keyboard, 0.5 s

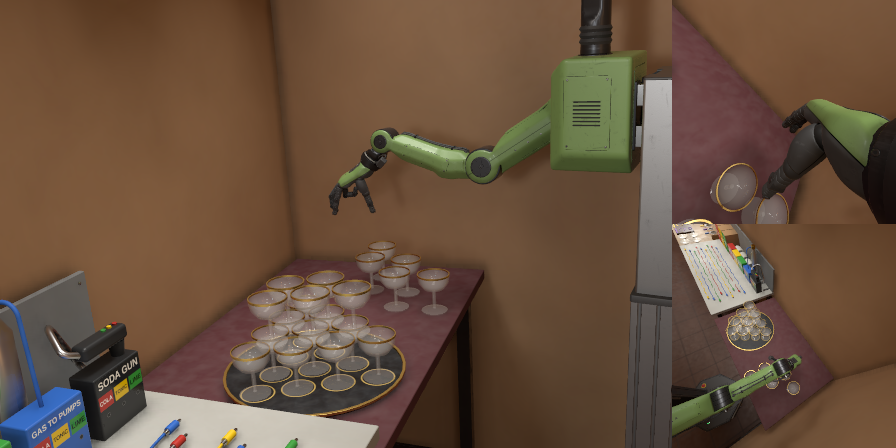R 10 523 1967, 3 99 12, -98 0 21, 93, tips 15 -7 125, 24 101 126, 6 101 125, -10 40 66. Base. Camera 774, -2 28 96, 100 8 0

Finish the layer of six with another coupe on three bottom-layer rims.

> d30 f43 w37 k4 e12 j1
